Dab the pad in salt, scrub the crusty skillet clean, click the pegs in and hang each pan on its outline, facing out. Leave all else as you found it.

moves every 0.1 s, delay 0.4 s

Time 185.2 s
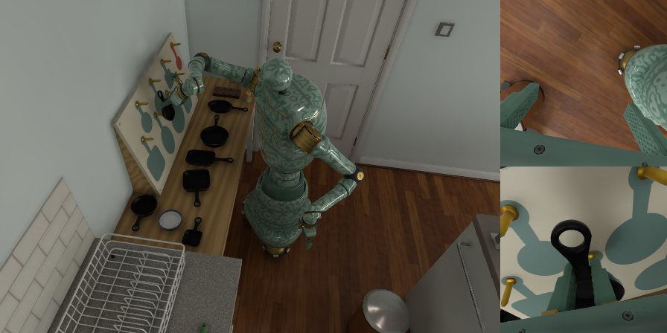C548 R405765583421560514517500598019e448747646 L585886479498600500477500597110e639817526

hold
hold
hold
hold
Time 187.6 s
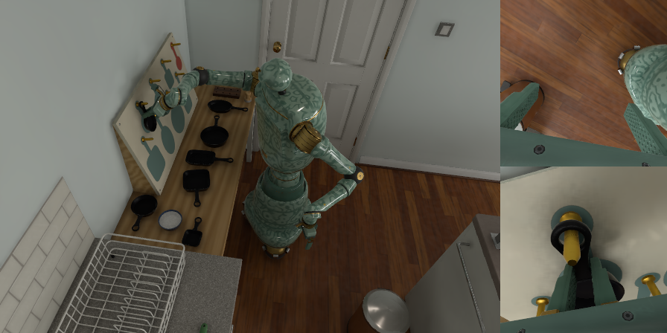C548 R387772570420559512514500599019e447757632 L585886479498600500477500597110e639817526

R500502500500500499519
hold
hold
hold
R505496500
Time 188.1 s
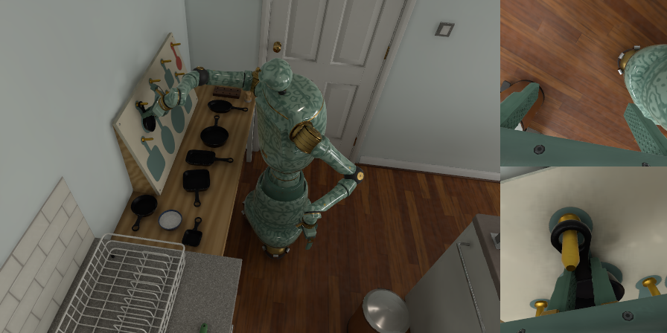C548 R387773570420559511514500599036e446757632 L585886479498600500477500597110e639817526

R511491499
R521487497
R530485496
R531487496
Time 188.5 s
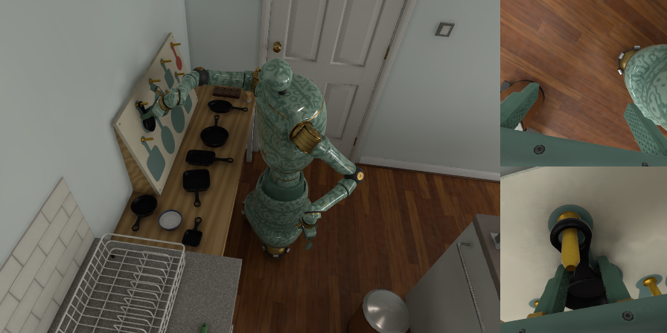C548 R387773570421560511514500599038e446757632 L585886479498600500477500597110e639817526

R525491497
R516495498500500500500
hold
hold
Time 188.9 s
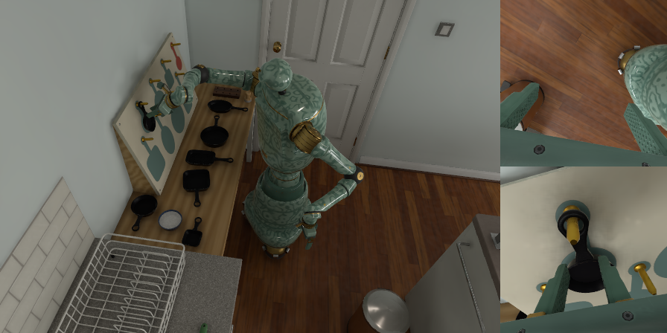C548 R398767568420559511514500599038e447753632 L585886479498600500477500597110e639817526

hold
hold
B500500499
B497502490
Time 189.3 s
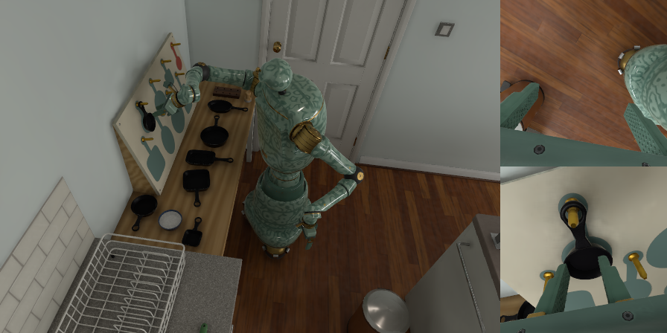C548 R402766568420559511514500599038e448751632 L585886479498600500477500597110e639817526

B491504474
B485507456
B481509443
B478511436
B478511435
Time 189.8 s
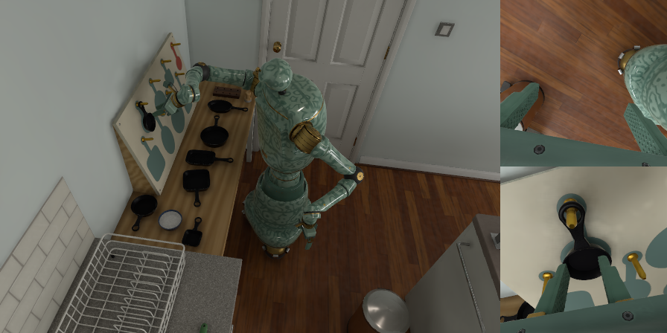C548 R402767571421559513516499599038e451751636 L583886478498600500479500598110e638817524

B481510441
B485507455
B490504471
hold
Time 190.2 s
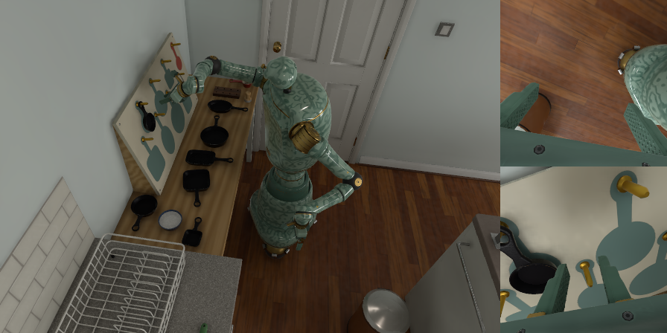C548 R409766599424559526532500595038e469751656 L572886478498600500496500600110e633817512

hold
hold
hold
hold
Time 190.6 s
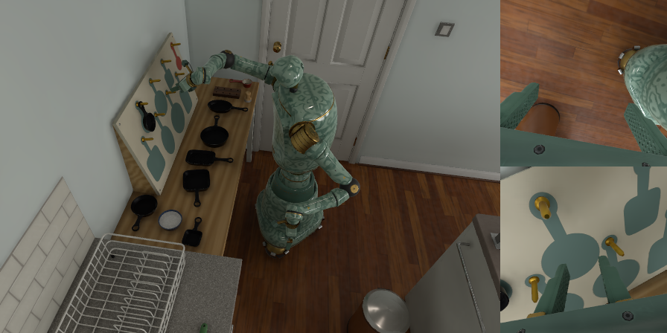C548 R417766618427559535543500590038e480751666 L564886478498600500508500600110e630817507

R504505504499502498500
R508513508497505495500
R513520513495509492500
R517525516494511490505
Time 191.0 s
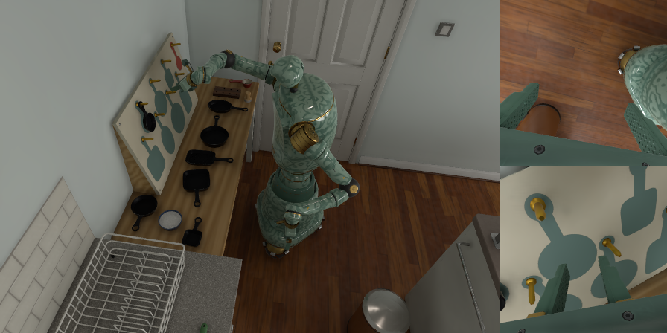C548 R416766618427559535543500590038e479750665 L564886478498600500508500600110e630817507

R520528518492512488500
R521529520491513487500
R521528520491513488500
R521528519491513489500
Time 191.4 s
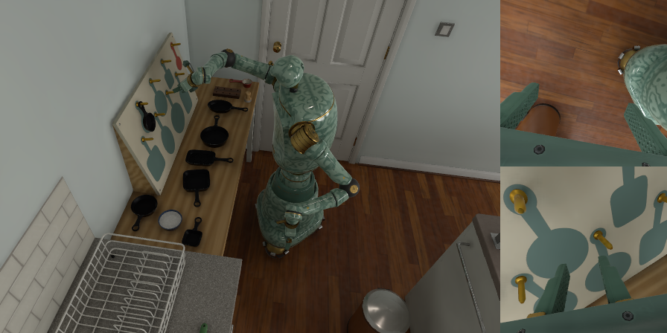C548 R420773622436567538551500586038e480749668 L564886478498600500508500600110e630817507

R520527518490513489500
R520527518489513489500
R520527518489513490500
R521527518489513491500
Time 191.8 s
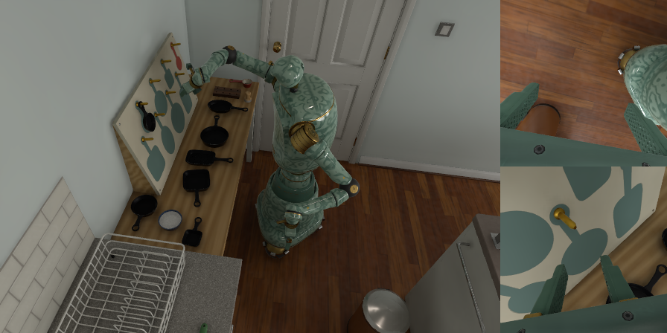C548 R429785630456581539566500575043e482749676 L564886478498600500508500600110e630817507

R521527518488513491500
R520527517487513492500
R519528516487513492500
R519529516487513493500
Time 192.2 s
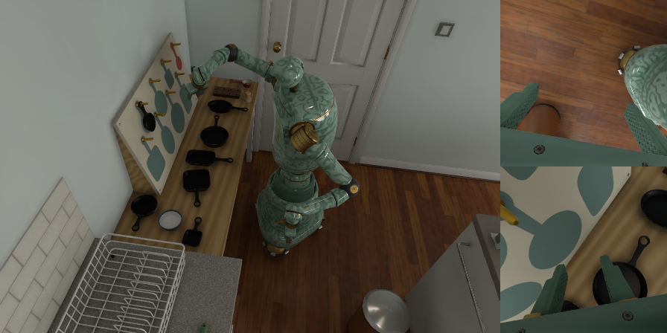C548 R437796637475591532579500561043e485753686 L564886478498600500508500600110e630817507

R519529515487513494500
R519530515486513494500
R518530515486513495500
R518532514486513496500
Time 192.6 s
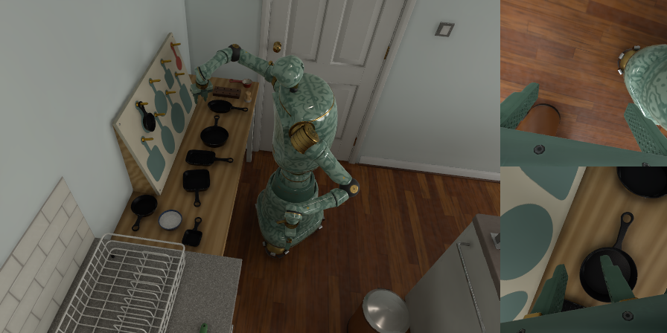C548 R446808645491598517590500544043e490760698 L564886478498600500508500600110e630817507

R517533513486513497500
R517535513486512497500
R516534512486512498500
R515532510487511499500
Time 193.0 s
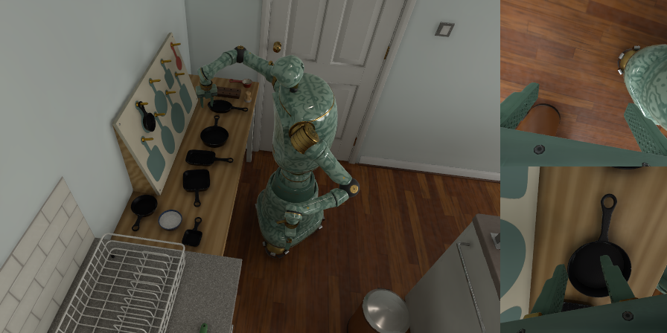C548 R454821651500600498597500526043e500770710 L564886478498600500508500600110e630817507

R512525508490509500500
R508518505493506500500
R504509503
hold
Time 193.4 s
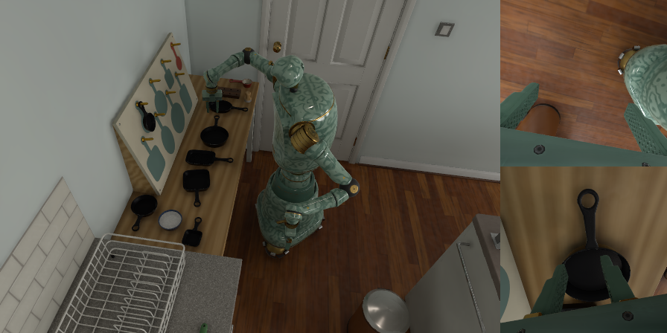C548 R461836656502597477600500508043e513776720 L564886478498600500508500600110e630817507

R500499500500500500500
hold
hold
hold
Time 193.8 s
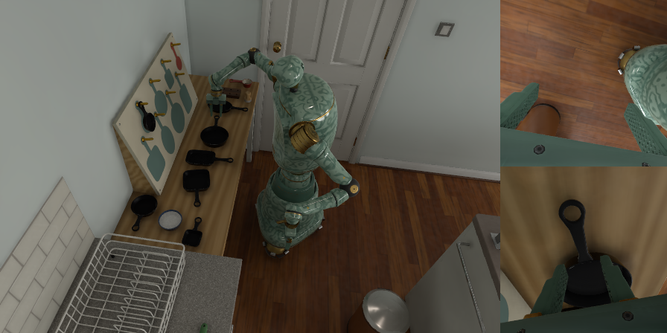C548 R464843658500595469600500500043e517777722 L564886478498600500508500600110e630817507

R500509496500501500500
R499519491
R499526489500501500500
R500528489
R501526490
R500521490
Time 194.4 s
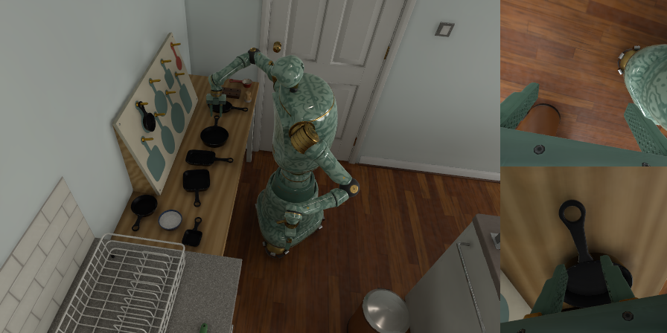C548 R463845657500595469600500499043e515779721 L564886478498600500508500600110e630817507

R500514490
R500509491
R500507492
R500508495
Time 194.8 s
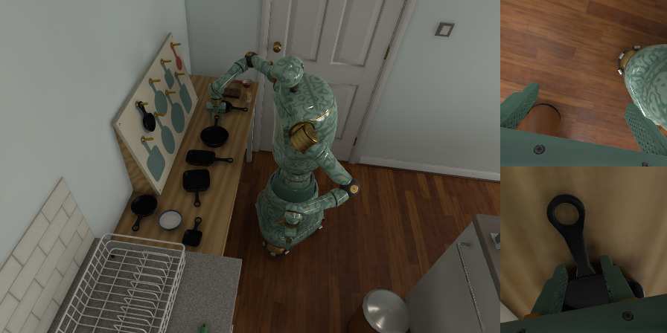C548 R463856652500595469600500499043e512784718 L564886478498600500508500600110e630817507

hold
hold
hold
R500502499500500500460
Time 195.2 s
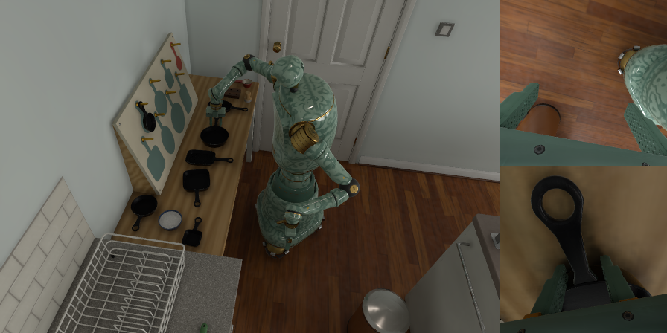C548 R463861649499595469600500499043e510786716 L564886478498600500508500600110e630817507

R500502499499500500460
R499502499499500500473
hold
R499497499500501501500
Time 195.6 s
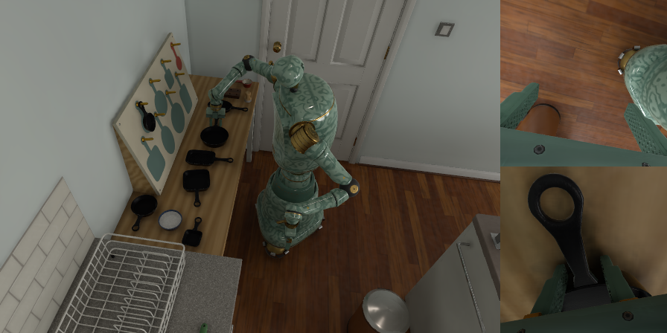C548 R463861649500595470600500499027e510786716 L564886478498600500508500600110e630817507

R499488499
R498478500500500501500
R498470500500498501500
R497466500501495500500
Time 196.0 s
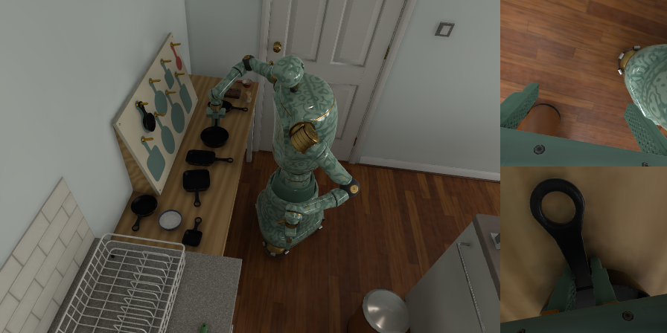C548 R463861648500595469600499499019e510786716 L564886478498600500508500600110e630817507

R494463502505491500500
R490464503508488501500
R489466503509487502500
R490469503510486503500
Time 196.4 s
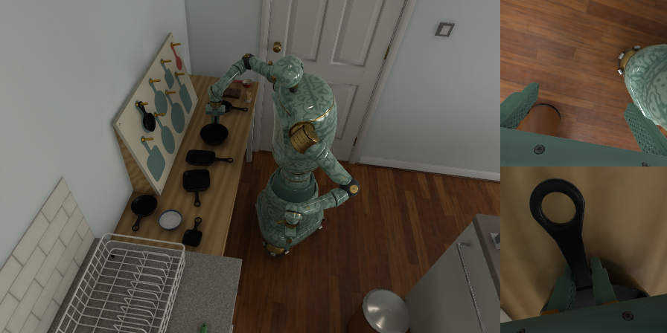C548 R463852649501597475600500503019e509782716 L564886478498600500508500600110e630817507

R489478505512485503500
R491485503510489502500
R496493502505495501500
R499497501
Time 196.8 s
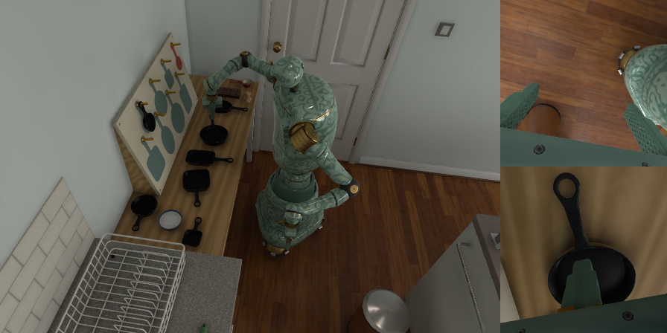C548 R458838651502599490598501522000e503777713 L564886478498600500508500600110e630817507

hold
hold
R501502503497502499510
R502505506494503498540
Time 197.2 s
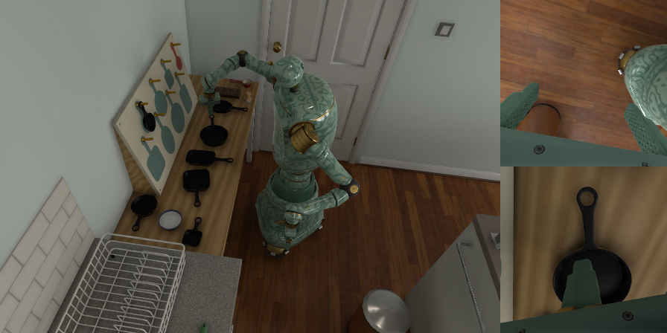C548 R456834652500600499595500532000e500775710 L564886478498600500508500600110e630817507

R504508510491505497534
R505511512488507496500
R505513513486508497500
R504513513487507497500
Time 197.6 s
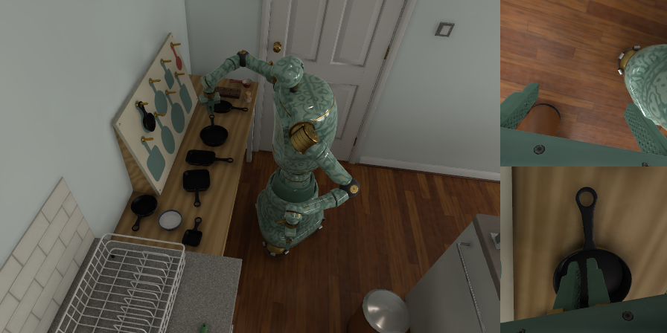C548 R456835653501600495596500529039e502776712 L564886478498600500508500600110e630817507

R503511509490506498500
R502508505493504499500
R501505503496502500500
hold
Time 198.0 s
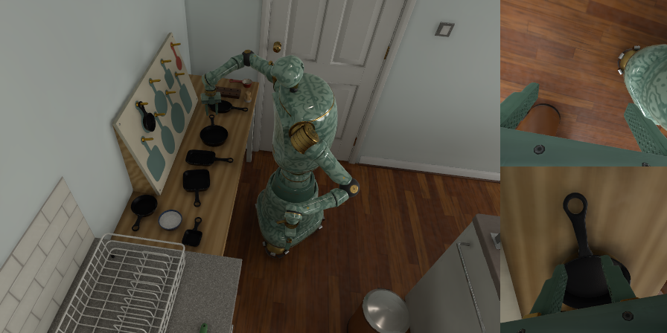C548 R458841658505597476598500519044e510778718 L564886478498600500508500600110e630817507

hold
hold
R500508495
R500518490
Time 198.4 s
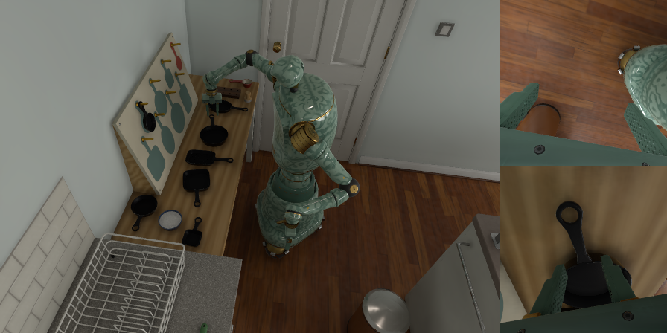C548 R458843660505595469599500515044e513779720 L564886478498600500508500600110e630817507

R500525487
R500528487
R501526489
R501521491
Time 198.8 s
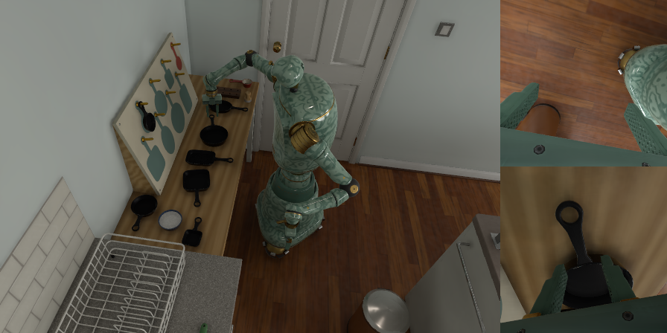C548 R458847658505595469599500515044e512781719 L564886478498600500508500600110e630817507

R501514491
R502509490
R502507492
R501507495
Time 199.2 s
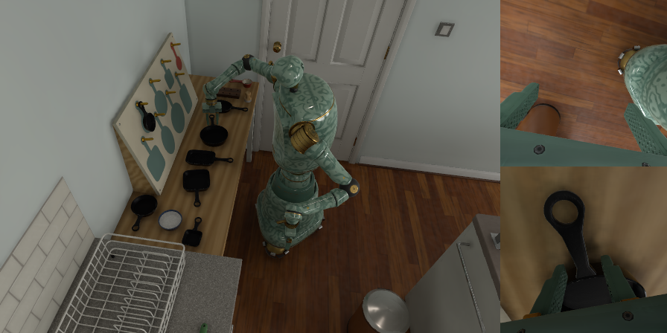C548 R458857653505595469599500515044e508786715 L564886478498600500508500600110e630817507

R500505497
hold
hold
R500503499500501500460
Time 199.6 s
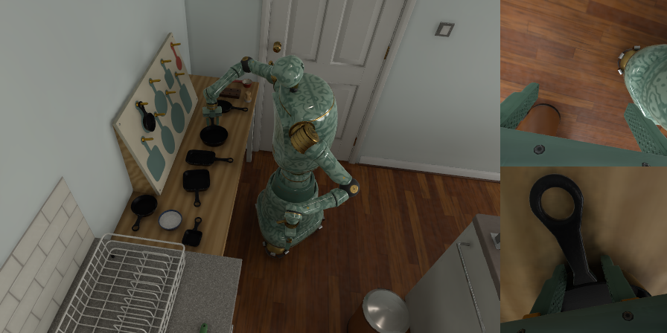C548 R459861650505595470599500515044e507788714 L564886478498600500508500600110e630817507

R500503499499501500460
R500503498499500500461
hold
hold
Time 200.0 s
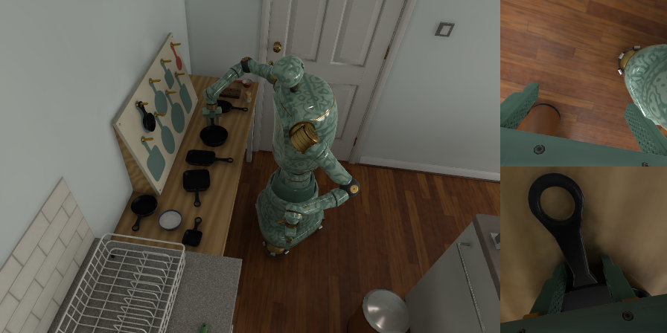C548 R459861650505595470599499515039e507788714 L564886478498600500508500600110e630817507

hold
R500500498
R500494499
R500488499
R499481499
R500478499
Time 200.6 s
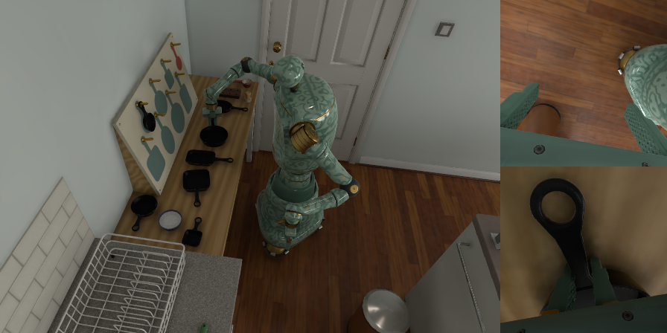C548 R459861650505595470599499515019e507788714 L564886478498600500508500600110e630817507

R500476500
R500482500
R500489499
hold
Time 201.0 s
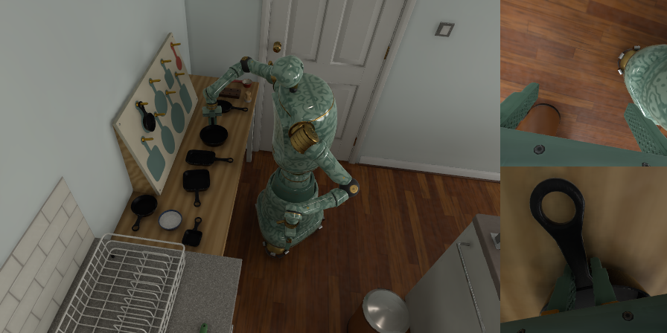C548 R459857650505596472599499515019e507786714 L564886478498600500508500600110e630817507

hold
R501496499496500500500
hold
R500493500497499500500
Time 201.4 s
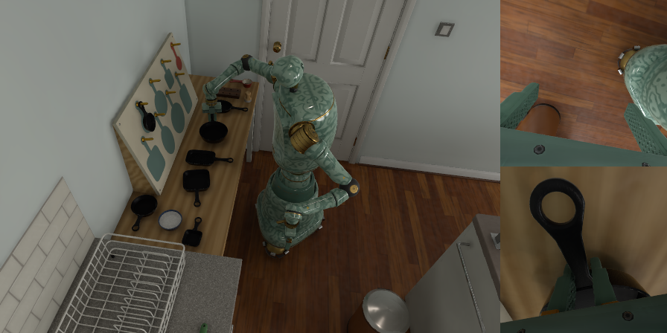C548 R459853650505596472599499515019e507784715 L564886478498600500508500600110e630817507

R498487500499497500500
R495479501503493501500
R493473502507490502500
R491469503509488503500e485485490
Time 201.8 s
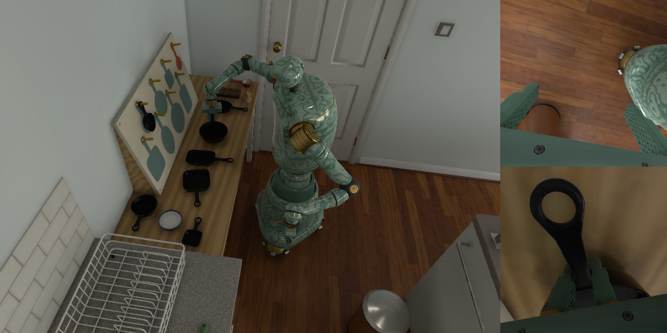C548 R459852650505596471599500516019e507784715 L564886478498600500508500600110e630817507

R490468503510488504500
R490468503510488505500
R490470502510487505500
R490471503510487505500
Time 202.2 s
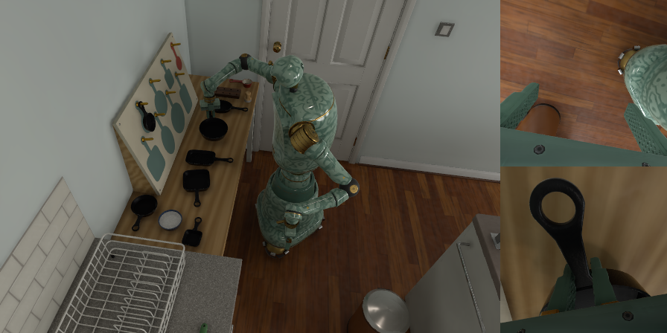C548 R455844651505599485595500530019e503780712 L564886478498600500508500600110e630817507

R490472502509487506500
R490473502509487507500
R490474502509487507500
R489475502509487508500
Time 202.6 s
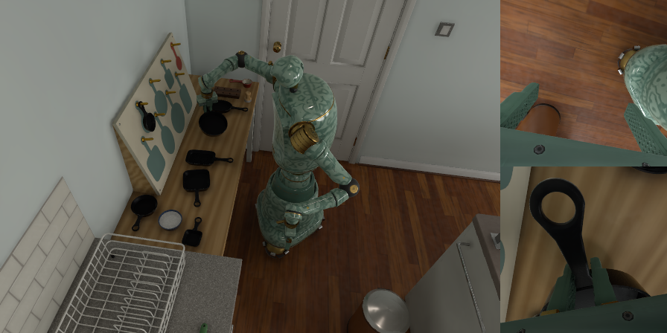C548 R451832653498600504588500548019e498774708 L564886478498600500508500600110e630817507

R489476502508487508500
R489476502508487508500
R489476501508487509500
R488477500507487510500
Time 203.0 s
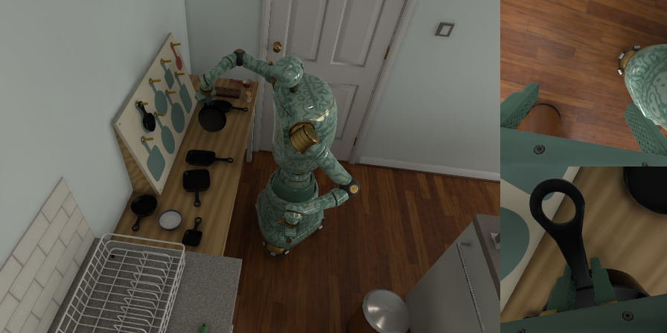C548 R446823654483597518577501564019e495770705 L564886478498600500508500600110e630817507

R488477500507487510500
R487478501507487510500
R486478501506487511500
R486478500505487511500
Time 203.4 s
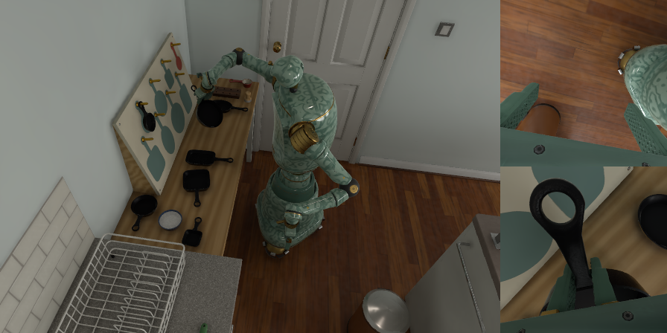C548 R441815655467591526564501577019e494768704 L564886478498600500508500600110e630817507

R486477500505487511500
R485477500505487511500
R484477500504487512500
R483478500504487512500
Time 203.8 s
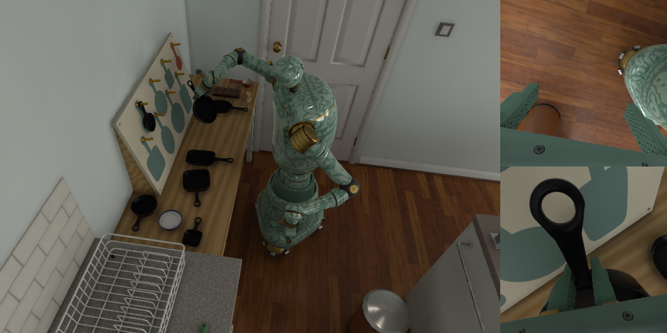C548 R433807656444579526545502589019e496769706 L564886478498600500508500600110e630817507

R484478500503488512500
R486480500502489510500
R490484500502492508500
R495488500501495505500
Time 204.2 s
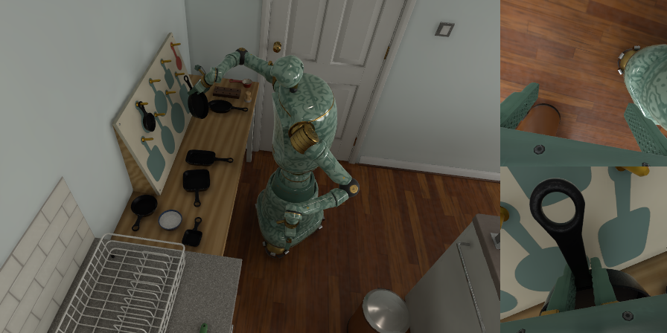C548 R426799655427565519526502596019e499771709 L564886478498600500508500600110e630817507

hold
hold
R502497500501500500500
hold
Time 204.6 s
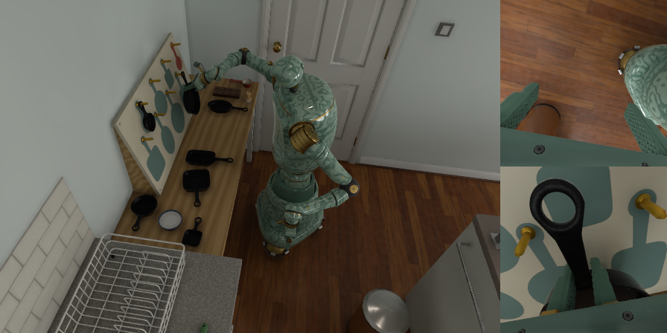C548 R420793656417555511514502599019e502772712 L564886478498600500508500600110e630817507

R502497499501500501500
R502496499
hold
R501499496e498497498
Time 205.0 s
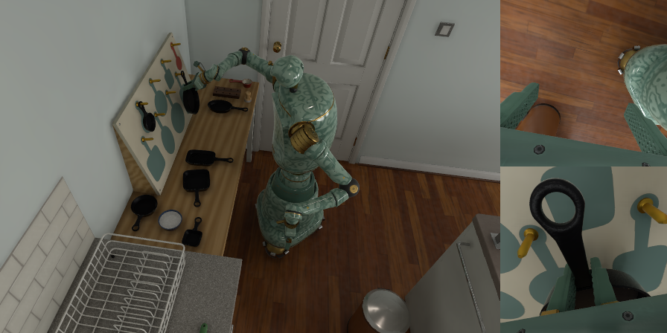C548 R420793656417555511513501599019e502772712 L564886478498600500508500600110e630817507

R501505489e492499491
R501512480501501499500e487503488
R502518473
R501519469
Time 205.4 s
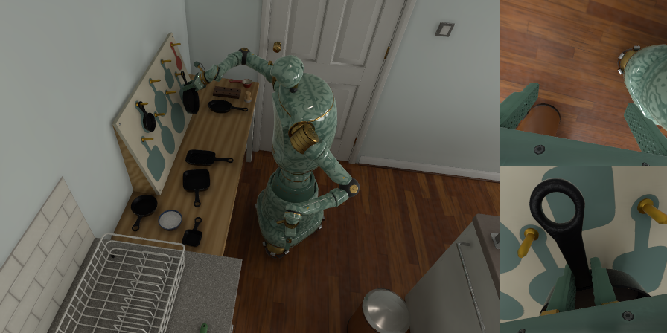C548 R420793655417554511514501599019e501772712 L564886478498600500508500600110e630817507

R501519469
R498517474
R493514483
R488508492
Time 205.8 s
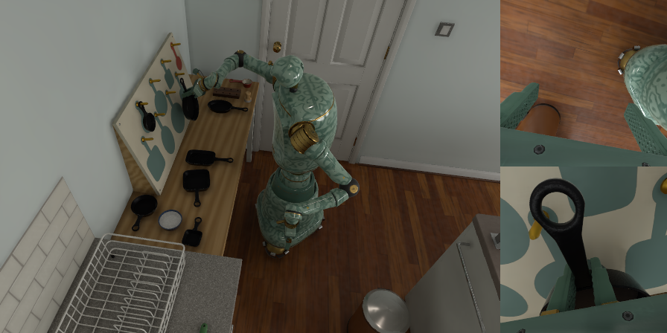C548 R420801645417555513515499599019e495775704 L564886478498600500508500600110e630817507

R484504499
R482501503
R481501504
R484501503
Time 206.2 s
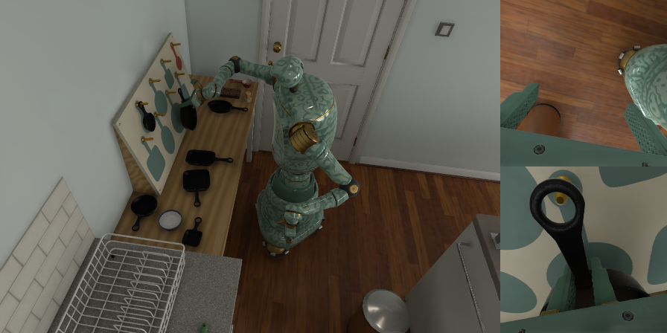C548 R416809637417555512515500599019e490779697 L564886478498600500508500600110e630817507

R490502502
R496501501
R500499501
hold
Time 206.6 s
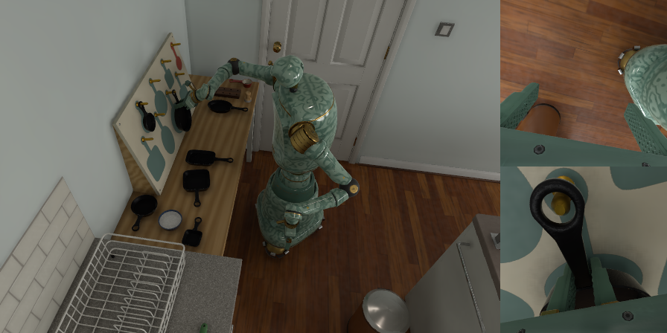C548 R408811638417555512515500599019e488780695 L564886478498600500508500600110e630817507

hold
R500500500501500500519
hold
R501501500
R501501500500500499500
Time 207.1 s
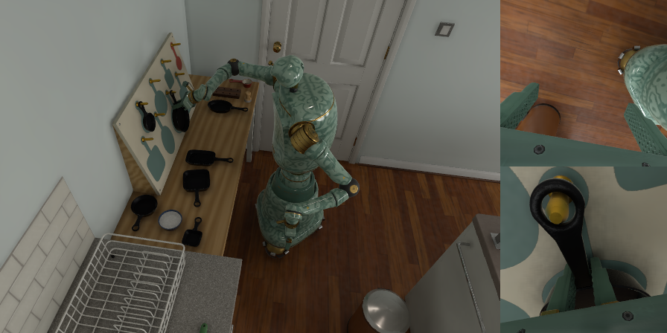C548 R406812638417555512515500599019e488780694 L564886478498600500508500600110e630817507

R505498500
R513492499
R525486497
R536482495
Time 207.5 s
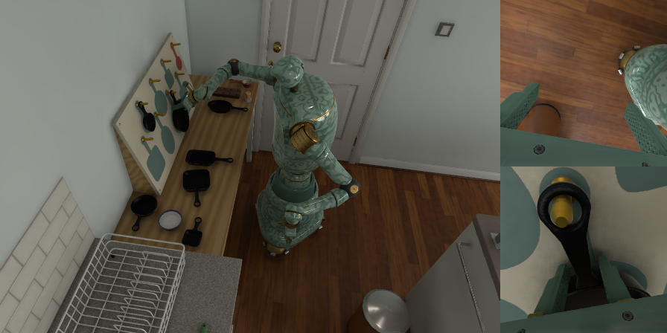C548 R406812638417555513514499599038e488780694 L564886478498600500508500600110e630817507

R544486489500500498500e502491505
R548496481499499495500e498493498
R547507473499499493504e492497488
R544514468499499491500
